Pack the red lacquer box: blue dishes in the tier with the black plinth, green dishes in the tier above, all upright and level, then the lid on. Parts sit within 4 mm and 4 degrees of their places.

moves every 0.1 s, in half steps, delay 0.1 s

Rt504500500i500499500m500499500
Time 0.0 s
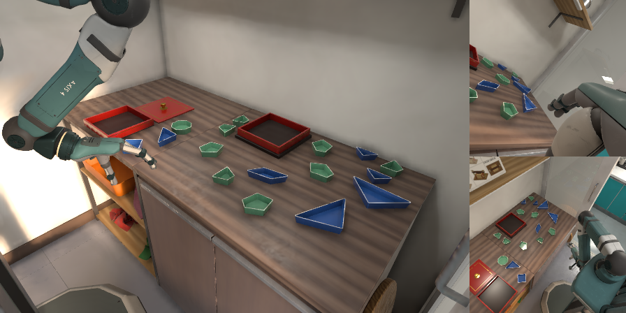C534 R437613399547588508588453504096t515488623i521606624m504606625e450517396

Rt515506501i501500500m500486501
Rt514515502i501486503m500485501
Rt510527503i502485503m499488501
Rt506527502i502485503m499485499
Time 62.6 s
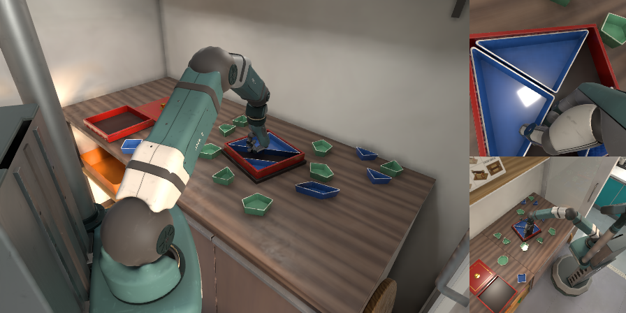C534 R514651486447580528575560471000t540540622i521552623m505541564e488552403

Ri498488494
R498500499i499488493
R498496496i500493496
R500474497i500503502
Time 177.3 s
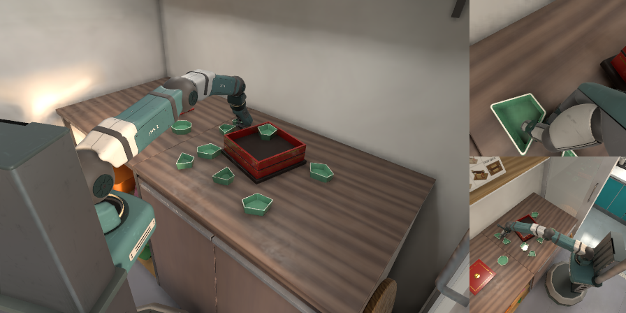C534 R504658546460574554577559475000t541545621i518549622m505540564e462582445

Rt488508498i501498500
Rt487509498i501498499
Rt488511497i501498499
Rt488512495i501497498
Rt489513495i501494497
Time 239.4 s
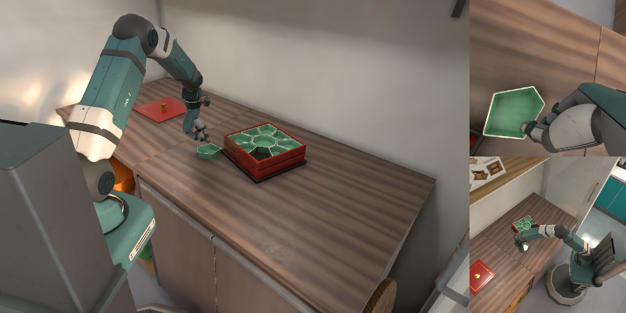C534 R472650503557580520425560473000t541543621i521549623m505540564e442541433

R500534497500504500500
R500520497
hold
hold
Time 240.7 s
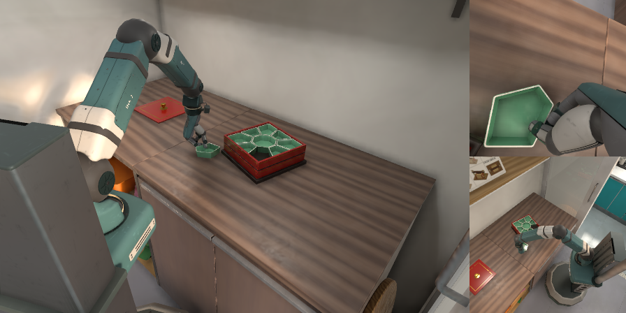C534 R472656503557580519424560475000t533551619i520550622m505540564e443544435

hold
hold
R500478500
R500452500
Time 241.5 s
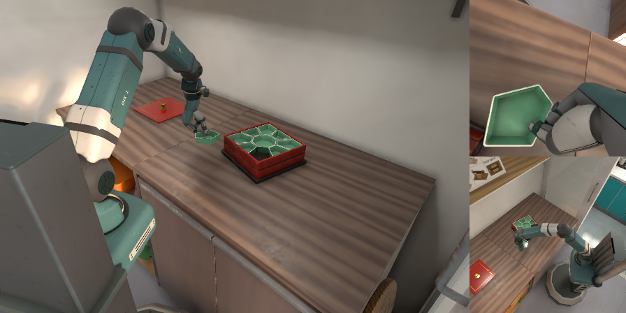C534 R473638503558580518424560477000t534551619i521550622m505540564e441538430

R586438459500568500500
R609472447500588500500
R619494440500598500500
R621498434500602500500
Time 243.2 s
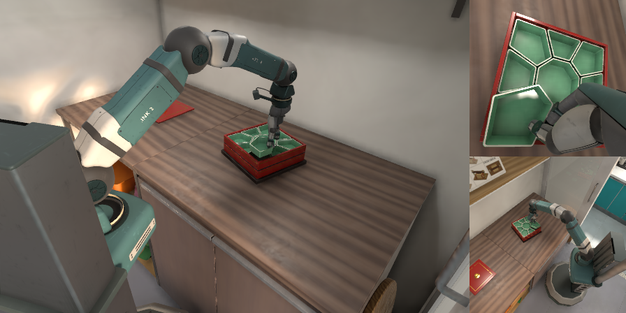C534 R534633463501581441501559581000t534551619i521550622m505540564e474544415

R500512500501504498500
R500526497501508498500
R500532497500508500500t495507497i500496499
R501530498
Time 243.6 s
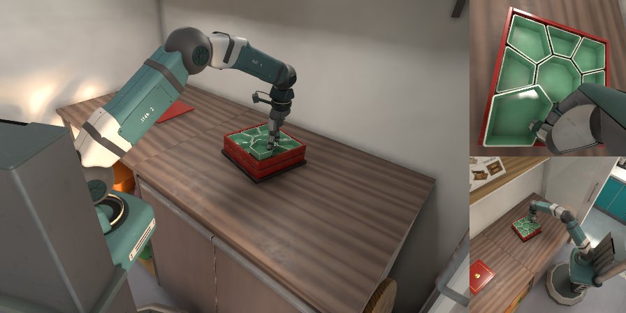C534 R534636463500581442505558581000t534551619i521550622m505540564e474545415

R500518500i500496498
hold
hold
hold
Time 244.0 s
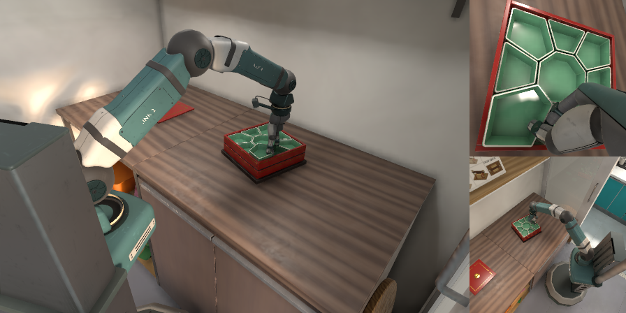C534 R534639463499581442505558581000t535550619i521549622m505540564e475546416

Rt502495502i500500501
Ri500500501
Rt502495502i500501500
Rt502496501i500501500
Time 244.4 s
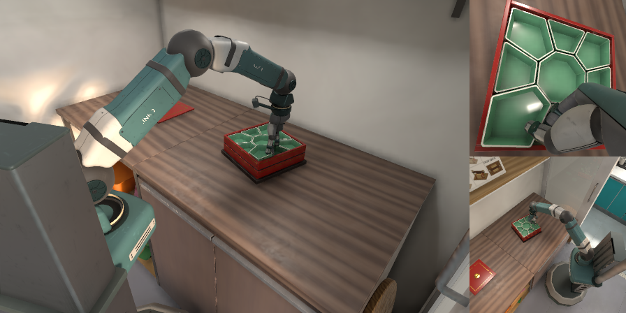C534 R534639463499581442505558581000t537546620i521548622m505540564e475546416

Rt502498500
Rt502500499
Rt502502499
Rt502502499
Rt502502499
Rt502501499
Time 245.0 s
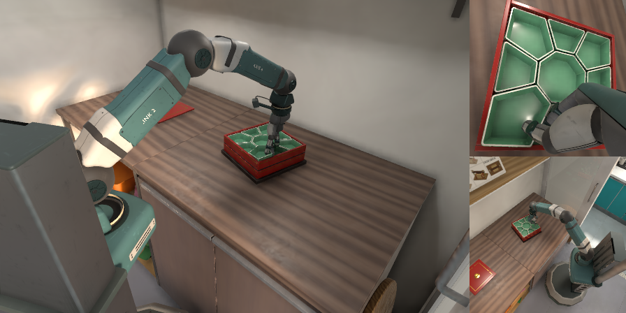C534 R534639463499581441505558581000t541546620i521549622m505540564e475546416

Rt502501499
Rt502500499
Rt505500499
R503500500
R504498501
R503482500
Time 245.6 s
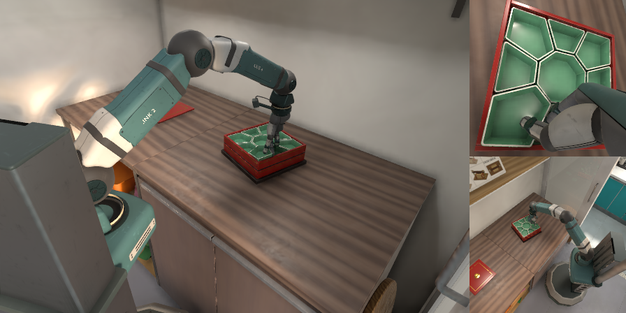C534 R534639463499581441505559581000t546546618i521549622m505540564e475546416

R499464502
R491450514499498502500t497499501
R484452529497494503500t495499502
R480468533497492503500t495499502i500499500
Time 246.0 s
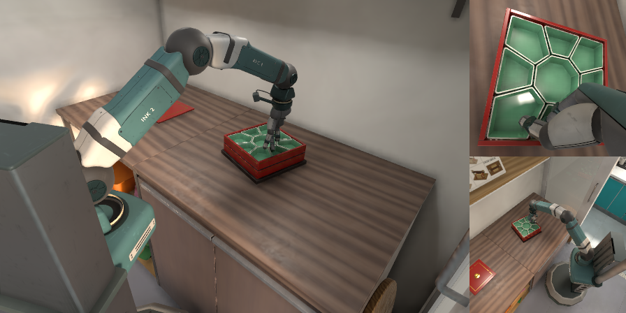C534 R534633464499581441505559581000t547546618i521549622m505540564e474545416

R483484527497494503500
R490494515t498500501
R498500506
hold
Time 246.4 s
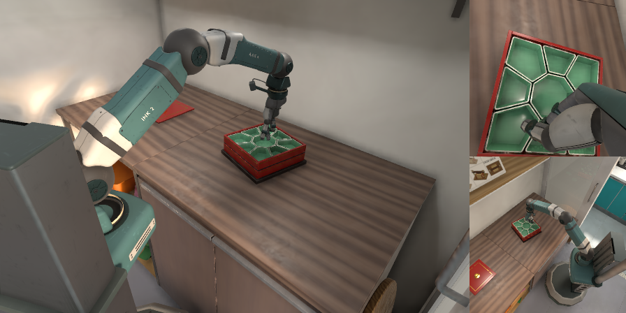C534 R531628469500580440500560580000t542545620i521548622m505540564e473546418

hold
Rt487492503i500516503m500496513
Rt476473504i500527503m499515551
Rt482463503i500531503m499543557
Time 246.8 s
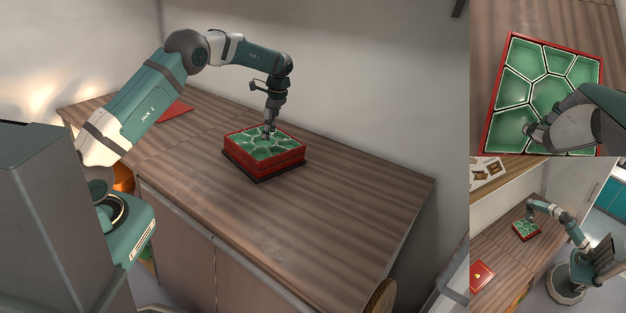C534 R531628470500580440500560580000t534541623i521557624m505536574e473546418

Rt487464502i500530502m499564540
Rt494468498i500531499m499548513
hold
Rt498488497m500513499
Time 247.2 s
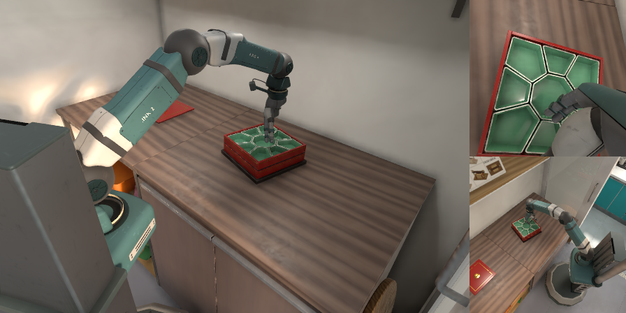C534 R531629470500580440500560580087t516496625i521599626m504597626e473546418

Ri500504499
hold
Rm500501500 B500500500
Rt500499500 B496500505
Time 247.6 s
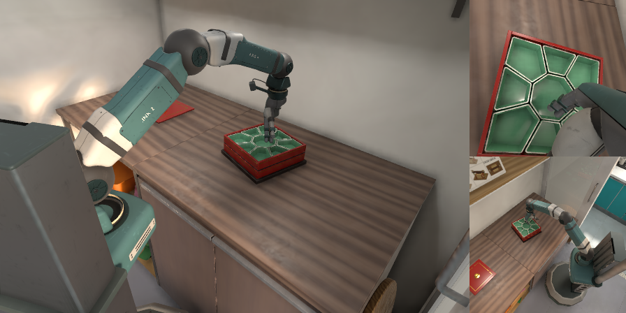C534 R531629470500580440500560580096t515489623i521605625m504606625e473546418

B488500516
B476499533
R496498499500498500500 B463498553
B453497568
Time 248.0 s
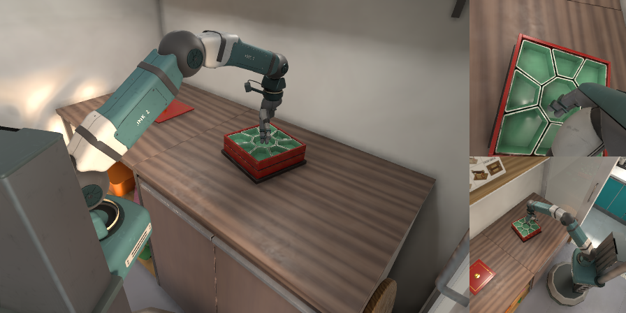C534 R525629468502580440497560580096t515488623i521605625m504606625e470546415

R496498499 B446495577
B441494583
B438493584
B437493583
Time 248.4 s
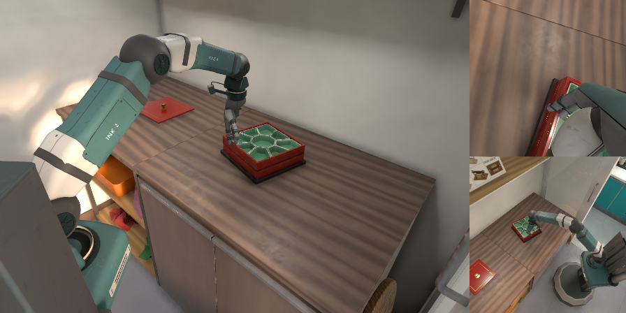C534 R500628466513580442483560578096t515488623i521605625m496611624e454546403

R484502492m519491504 B439493579
Rm521489504 B444494571
Rm514491502 B452495559
R503504500m504497500 B461496545
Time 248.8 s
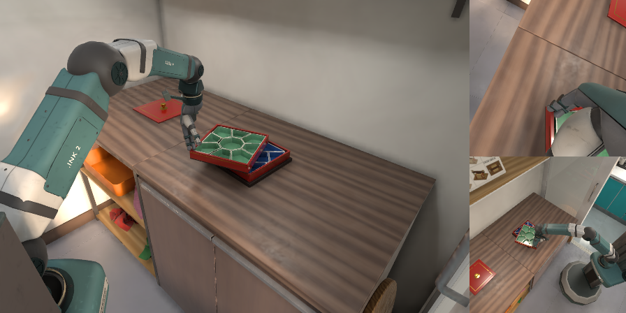C534 R465628454527580447465560572096t515488623i521604625m506604626e438546384

R502504501 B473497530
Rm497503500 B485497515
R504500501m497504500 B498498504
R503502503m497503500 B509498504
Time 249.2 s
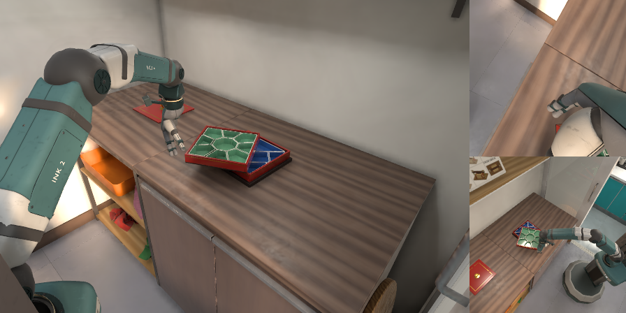C534 R456628448532580449458560568096t515488623i521604625m506604626e433546374

B520498513
B529498524
B539499535
B548500541
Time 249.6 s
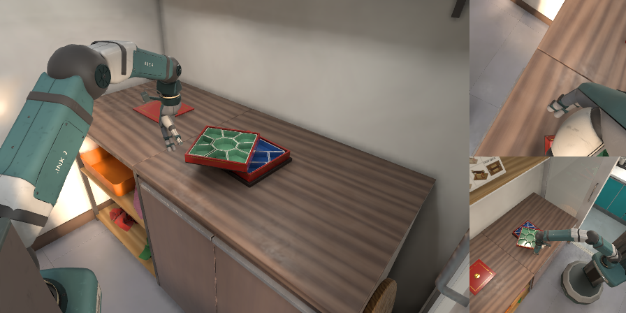C534 R451628457532580449457560567096t515488623i521604625m504606626e430546381

R497502503 B556501546
B561502550
R497500500 B566503553
B570503554
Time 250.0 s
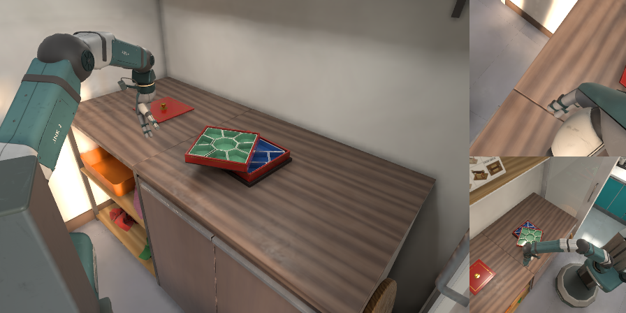C534 R425629482538580453450560562096t515488623i521604625m504606626e414546403

B572504553
B572504554
B570505552
B567505548
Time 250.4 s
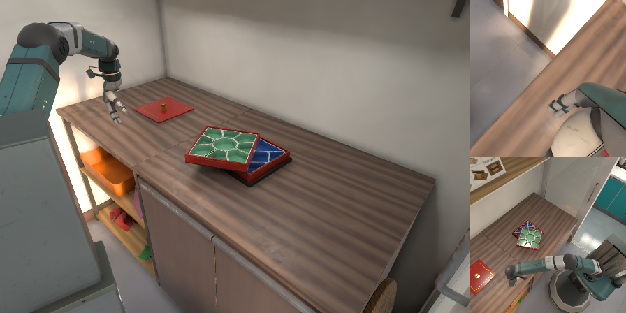C534 R389629509544580459442560554096t515488623i521604625m504606626e390546429

B563504543
B558504537
B550503533
B541503526
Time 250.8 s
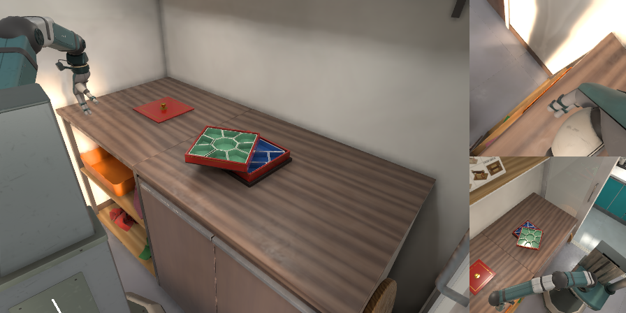C534 R354629528549580464435560547096t515488623i521604625m504606626e364546449

B532502518
R503498500 B522502511
R504500501 B511502504
B504502497
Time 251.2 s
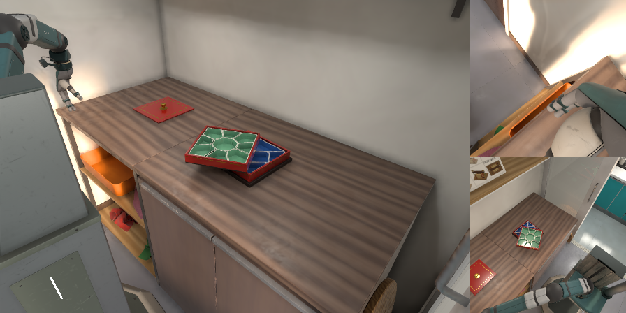C534 R338629535551580467433560543096t515488623i521604625m504606626e350546458

B502502489
B504502480
R500500500 B506502470
R502500501500502500500 B508502459
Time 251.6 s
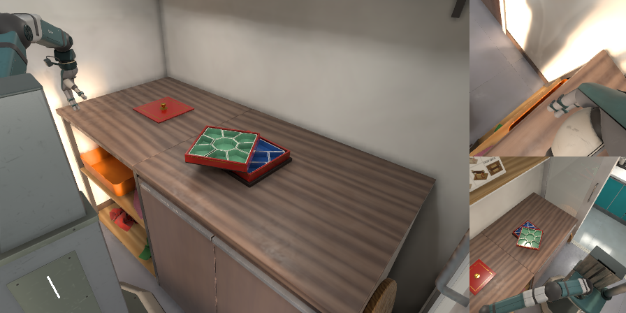C534 R344629537549580465435560546096t515488623i521604625m504606626e351546460

R503500500 B510501449
B512501441
B514501432
R502500501 B516501425
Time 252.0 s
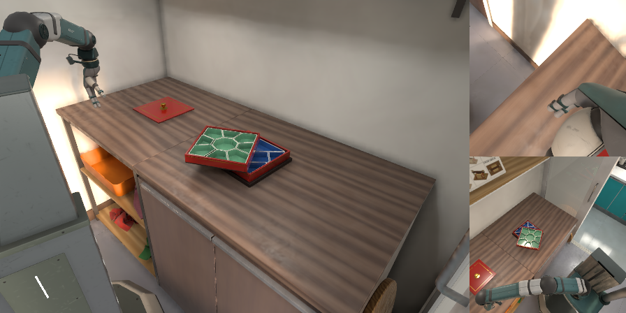C534 R364629543544580458442560555096t515488623i521604625m504606626e359546465

B517500418
B518500412
B518500409
B519500407
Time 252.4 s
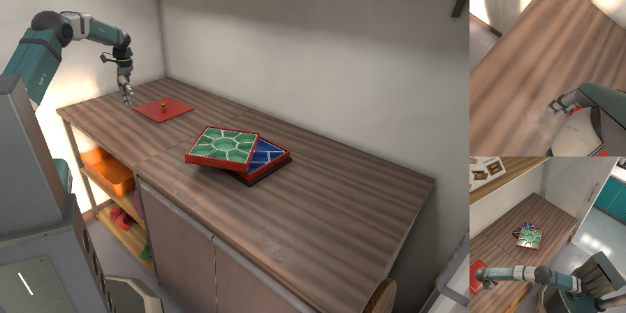C534 R391629547535580451453560565096t515488623i521604625m504606626e374546472

R501500498 B519500406
B519500407
B518500408
B517500412
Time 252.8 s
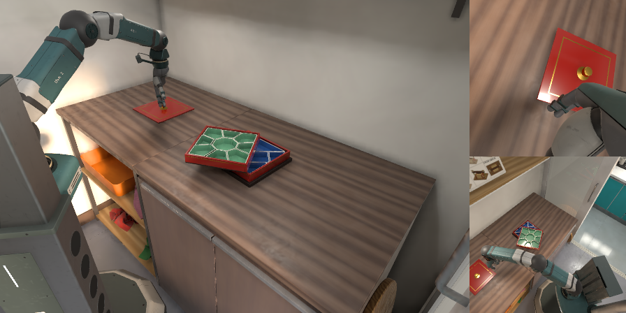C534 R426629543522580444470560574096t515488623i521604625m504606626e391546475

B516500418
B516500424
R499500502 B514500432
B512500440
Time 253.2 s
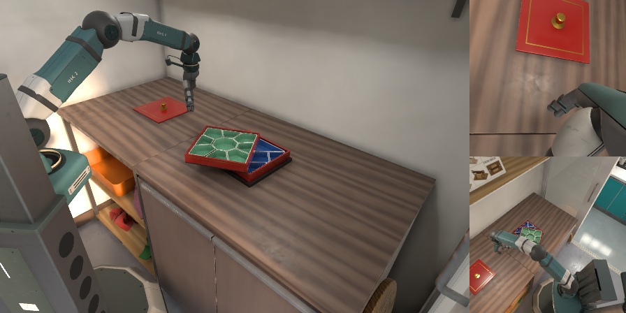C534 R459629532508580440489560579096t515488623i521604625m504606626e407546473

B510500451
R499498502 B509500462
B506501473
B504501484
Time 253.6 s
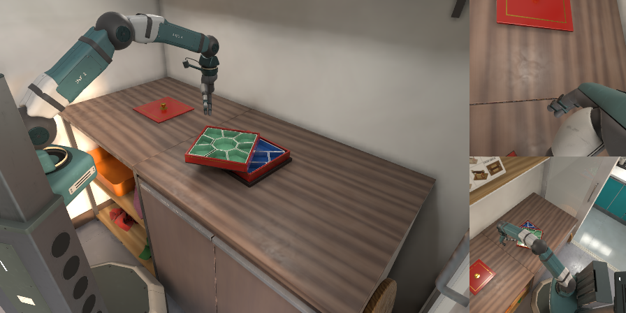C534 R474628523501580440498560580096t515488623i521604625m504606626e417546471

R497500500
hold
hold
hold
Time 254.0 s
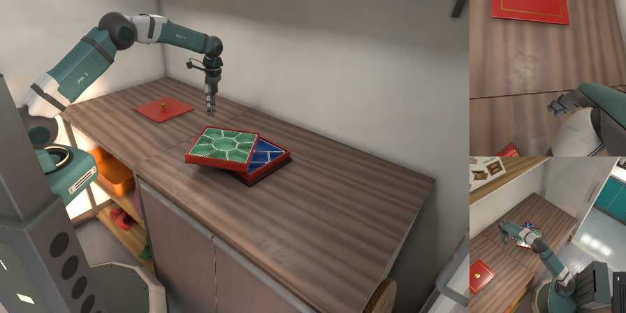C534 R476629522500580440500560580096t515488623i521604625m504606626e419546470

Rt512505501i500502499m500493500 B500500500
Rt515509501i501498500m500485501
Rt514523503i501485504m499485501
Rt509526503i503485504m498487501
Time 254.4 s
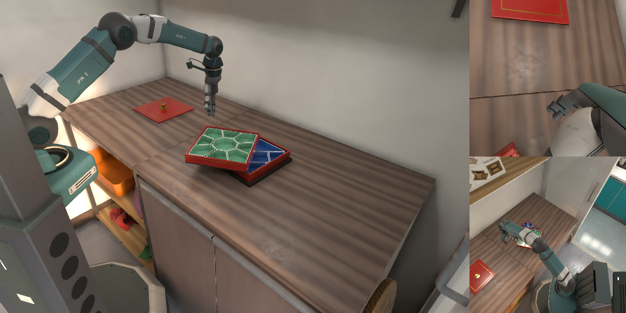C534 R477628521500580440500560580088t527495624i521600626m504595626e419546470

Rt506527500i503485502m500485498
Rt506528497i502484501m501485498
Rt506527495i501484500m501486497
Rt505525493i499485499m501486496
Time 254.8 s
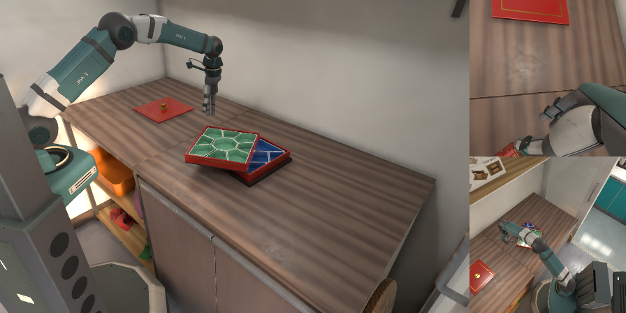C534 R476629522500580440500560580033t536530625i525579629m504577625e419546470

Rt504518493i498485498m501487495
Rt502511495i498485497m501487495
Ri498485496m500488494
Ri498486495m500488493
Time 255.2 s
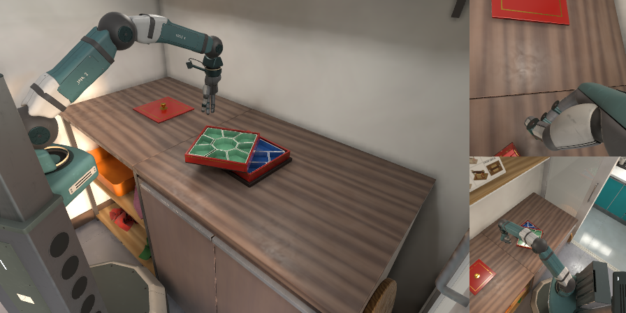C534 R476629522500580440500560580000t541552618i523559627m505560619e419546470

R500498500i498488495m500489492
R500482500i499491496m500489492
R501466498i499494496m500490491
R507456495501504498500m500491491
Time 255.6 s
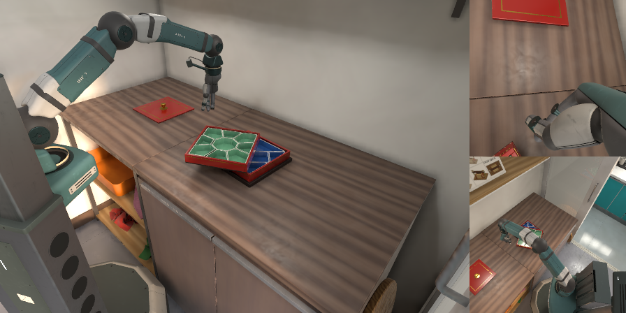C534 R477626522500580440500560580000t541553617i521544621m505545609e418546470

R515456489501510498500i500497497m500492490
R531468479503522497500i500497497m500492490
R548486467504532495500i500497497m500493490
R556496460507538495500i499497497m500494490
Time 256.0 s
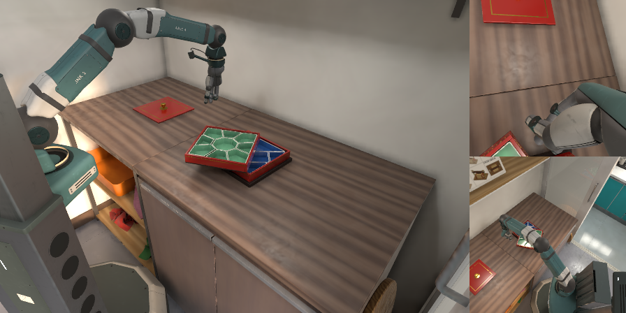C534 R480619519496581441507559580000t541553617i520540617m505535597e419544468

R557498459508538494500i499497497m501495490
R556498460508538494500i499498497m501497491
R557500459508538494500i500498497m500499493
R557502459508536494500i500498497m500500495
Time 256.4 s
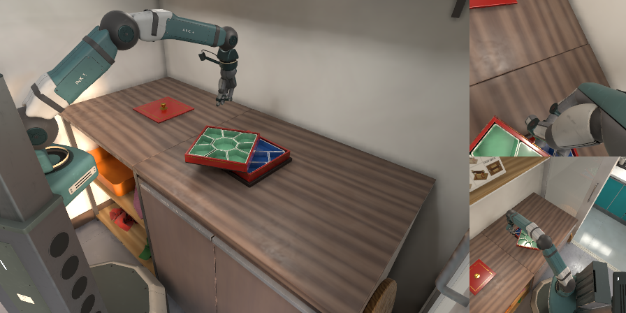C534 R492618511483584449535554577000t541553617i519536612m506528583e423544463

R554500459508536494500i500498497m500501496
R554498459508536494500i500498497m500502496
R556498460509536492500i500498496m500502496
R554500459509536492500m500502496
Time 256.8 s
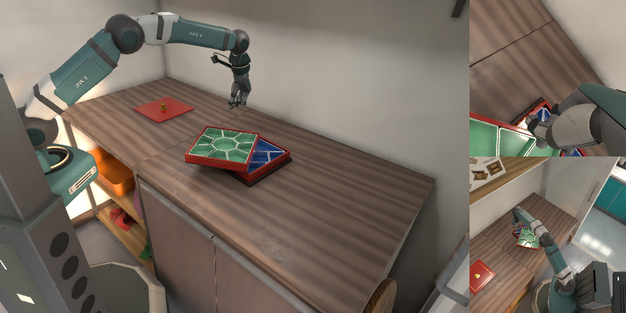C534 R504619503474588459556548567000t541553617i519533608m506530577e428546458

R554500459508536494500i500499496m500502496
R554500459508534494500i500499496m500502496
R554502459508534494500i500498496m500502497
R553500461509534492500i500498496m500503497
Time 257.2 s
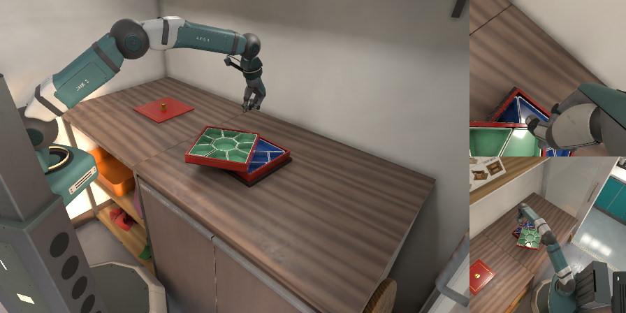C534 R513619496470591470572542555000t541553617i519532604m506532573e432548453

R553500461509534492500i500498496m500503497
R555500462511534493500i500499496m500503497
R556502460511534493500i500499496m500503497
R553502461511532493500i500499496m500503497
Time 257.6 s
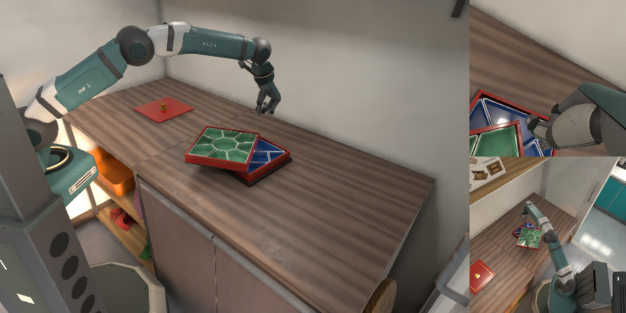C534 R526619488468594487587534535000t541553617i519531599m506536568e436551449

R549504463511530493500i499499496m500503497
R541518469507524495500i499499496
R531532479505518497500i500499496
R515542489i500499495
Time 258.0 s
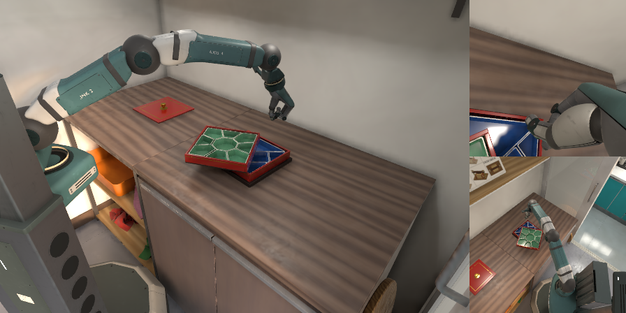C534 R536622481470595499594530519000t541553617i518530595m505540565e440555446

R504542495
R500542500i500500496
R500544500i500500496
R500542500t500500499i500500495
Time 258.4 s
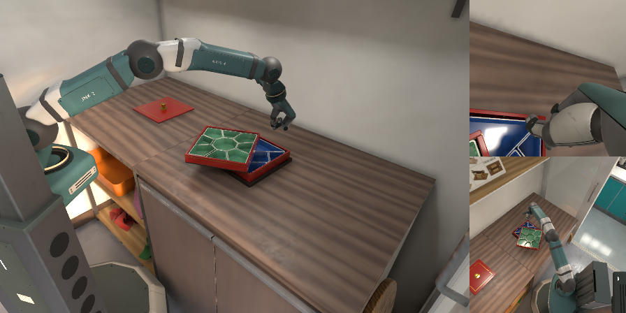C534 R537629480471596500594529517000t541553617i519529591m505540564e442558445

R500534500t500501499i500500496
R500520500i500500496
Rt500501499i500501496
Ri500501496
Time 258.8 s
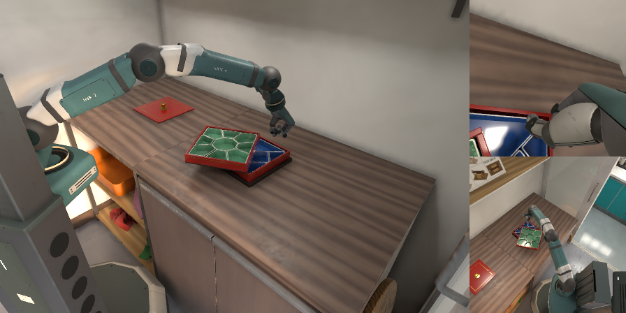C534 R537637480471596500594529517000t541554616i519530585m505540564e443560446

Ri500501496
R500502500i500501496
R494514501t499501499i500501496
R489526504499500504500i500501496
R486534504498500506500i501501496
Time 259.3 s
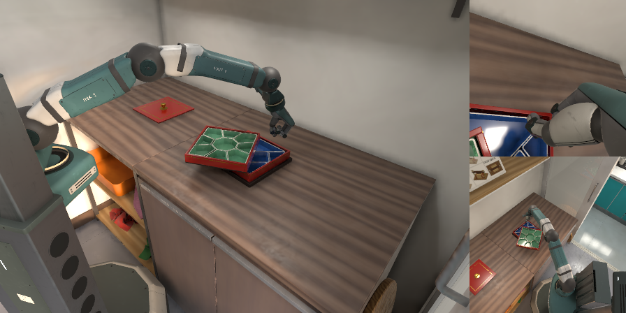C534 R537637480471596500594529517000t541555615i519531580m505540564e443560446

R486536504498498506500i501501496
R490534502i501501496
R495530503499500502500i500501496
R499528502i500501496
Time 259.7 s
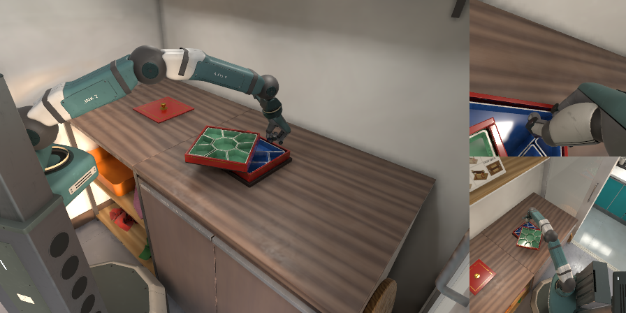C534 R534644481467595499593532518000t541556614i519533577m505540564e443562447

R500526500i500501496
R500522500500500500500i500501496
R500520500t500500499i501501496
R500514500i501501496
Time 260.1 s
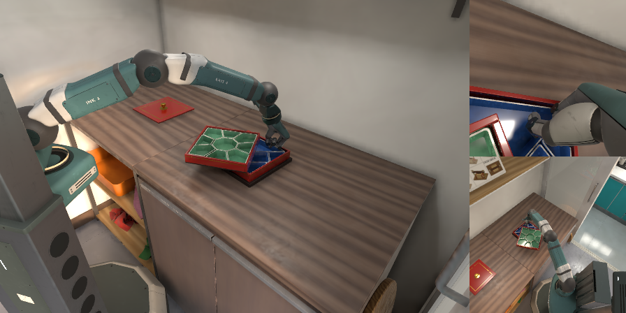C534 R534649481467594499593533518000t541556614i519534575m505540564e444565447

Ri501501496
Rt499500500i500501496
Ri500501496
R500498503i501502496
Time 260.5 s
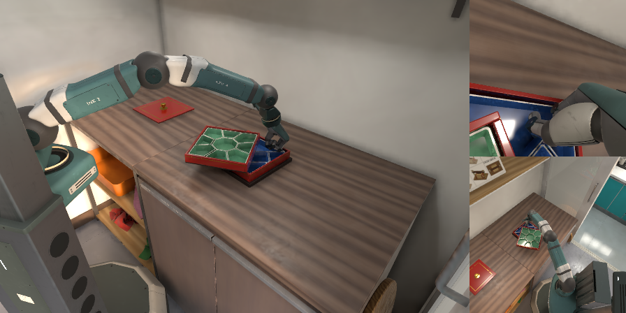C534 R534652481467594499593533518000t541556613i519536572m505540564e445566447

R502500504
R505500507i501502497
R506502508500498500500i500502496
R506502508
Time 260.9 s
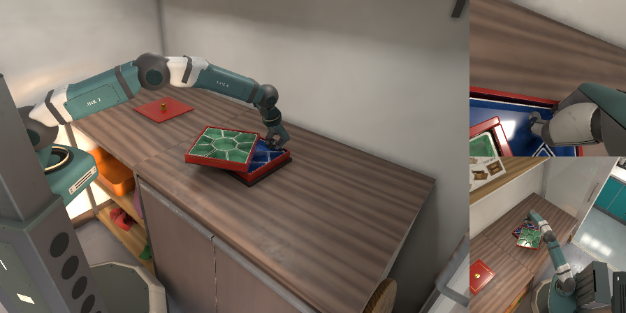C534 R534652482467594499593533518000t541556613i520538569m505540564e445567448

R505502507t499501500i500502497
R505500507t499501499i501502497
R503500505t500498500i501502497
Rt501494501
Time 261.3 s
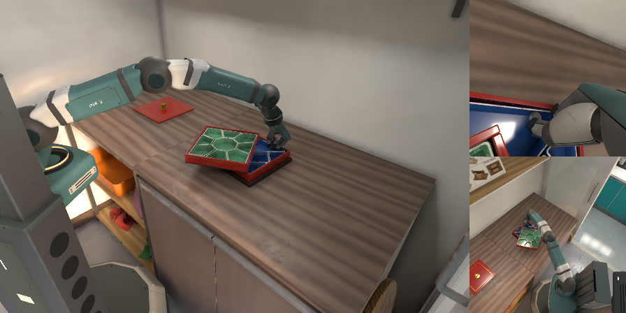C534 R535652484467594498593533519000t540556613i521541564m505540564e446569448

Rt502492502i500501500
Rt501498499
R498498499t499505497
R497492495t499507498
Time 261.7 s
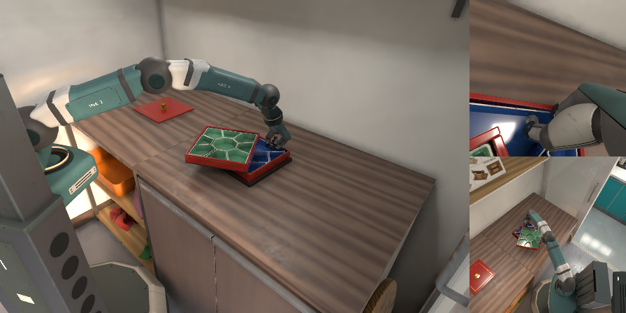C534 R535652484467594498593533519000t541551613i521542564m505540564e446570448

R496480489
R498458490
R498438493
R498428496
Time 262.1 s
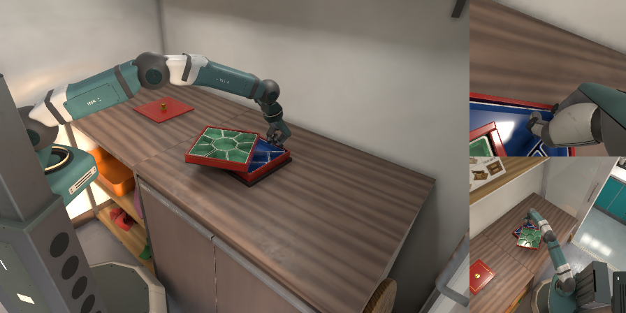C534 R535646482467594498593533518000t540557612i521542564m505540564e445566448

R500430497
R500444500500502500500
R500460500
R500480500
